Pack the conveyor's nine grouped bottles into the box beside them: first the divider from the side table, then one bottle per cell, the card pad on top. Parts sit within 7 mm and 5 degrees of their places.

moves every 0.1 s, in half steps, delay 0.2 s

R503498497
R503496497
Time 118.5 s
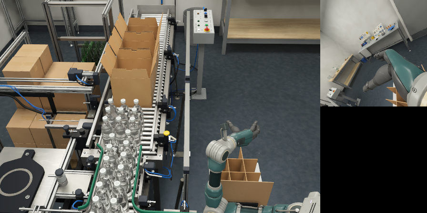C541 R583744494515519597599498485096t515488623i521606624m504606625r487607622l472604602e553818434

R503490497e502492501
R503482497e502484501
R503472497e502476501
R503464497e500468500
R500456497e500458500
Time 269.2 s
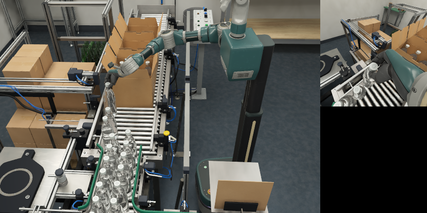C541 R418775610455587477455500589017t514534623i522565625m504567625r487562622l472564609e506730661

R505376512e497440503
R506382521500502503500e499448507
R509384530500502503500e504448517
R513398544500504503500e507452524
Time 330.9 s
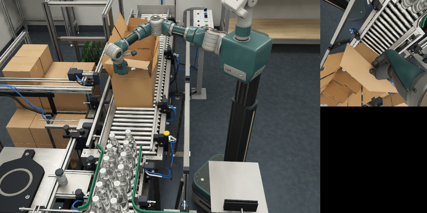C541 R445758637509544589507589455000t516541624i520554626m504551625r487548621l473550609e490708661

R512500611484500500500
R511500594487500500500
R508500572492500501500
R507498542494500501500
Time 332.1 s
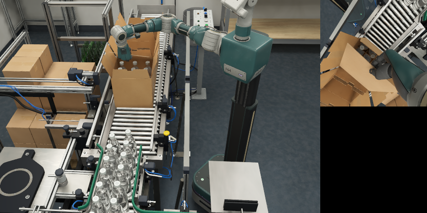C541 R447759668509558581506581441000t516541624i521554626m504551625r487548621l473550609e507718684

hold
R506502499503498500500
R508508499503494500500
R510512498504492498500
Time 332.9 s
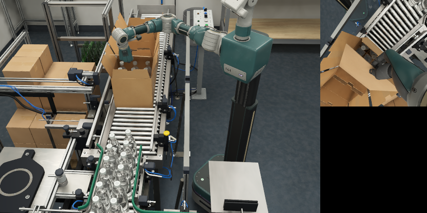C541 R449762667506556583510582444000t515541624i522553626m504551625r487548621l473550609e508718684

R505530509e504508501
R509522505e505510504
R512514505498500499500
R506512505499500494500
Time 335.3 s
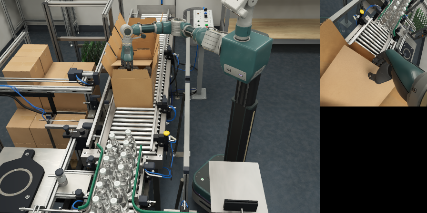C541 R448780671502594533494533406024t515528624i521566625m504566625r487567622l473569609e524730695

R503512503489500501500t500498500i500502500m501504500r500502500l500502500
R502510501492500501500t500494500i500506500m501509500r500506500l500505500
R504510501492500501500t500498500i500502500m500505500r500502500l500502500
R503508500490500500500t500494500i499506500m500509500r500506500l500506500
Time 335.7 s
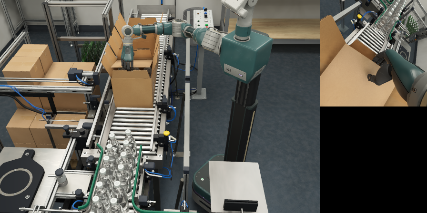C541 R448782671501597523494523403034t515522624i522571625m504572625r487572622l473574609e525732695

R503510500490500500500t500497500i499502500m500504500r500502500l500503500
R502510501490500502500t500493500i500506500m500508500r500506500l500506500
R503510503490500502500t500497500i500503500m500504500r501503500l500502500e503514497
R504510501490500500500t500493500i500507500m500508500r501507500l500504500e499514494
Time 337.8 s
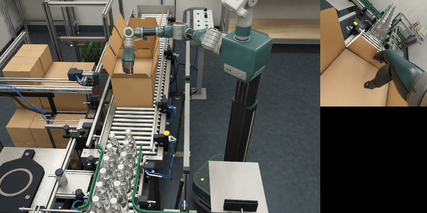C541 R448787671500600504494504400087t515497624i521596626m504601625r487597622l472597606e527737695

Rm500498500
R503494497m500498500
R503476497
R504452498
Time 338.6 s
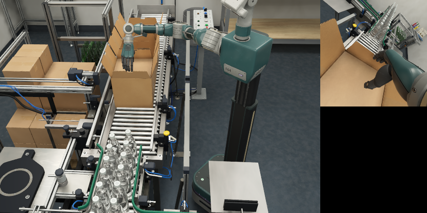C541 R448778671500600504494504400085t515497624i521596626m504596625r487597622l472597606e527735695

R537392505e506478508
R539404506e510462513
R533424504e510458513
R523448501e506470508
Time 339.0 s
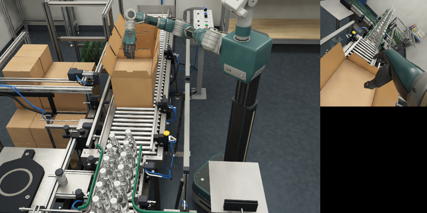C541 R453755672499600504494504400085t515497624i521596626m504596625r487597622l472597606e528733697

R511474499e500482503
hold
hold
hold
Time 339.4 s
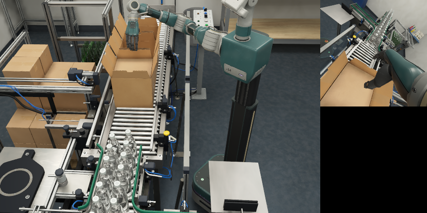C541 R458744673500600504494504400085t515497624i521596626m504596625r487597622l472597606e530727699

hold
hold
hold
R501500496
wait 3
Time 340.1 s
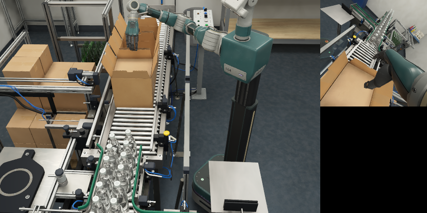C541 R458744673500600504494504400085t515497624i521596626m504596625r487597622l472597606e530726699

hold
hold
hold
hold
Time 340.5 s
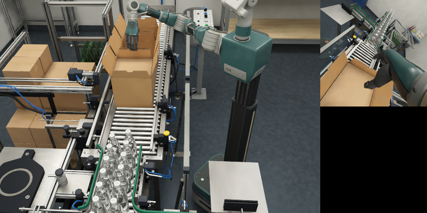C541 R458744673500600504494504400085t515497624i521596626m504596625r487597622l472597606e530726699

hold
hold
hold
hold
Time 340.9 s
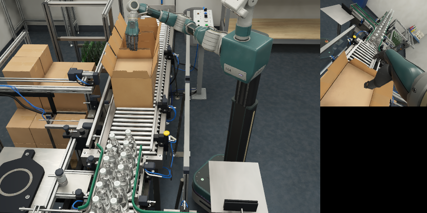C541 R458744673500600504494504400085t515497624i521596626m504596625r487597622l472597606e530726699

done
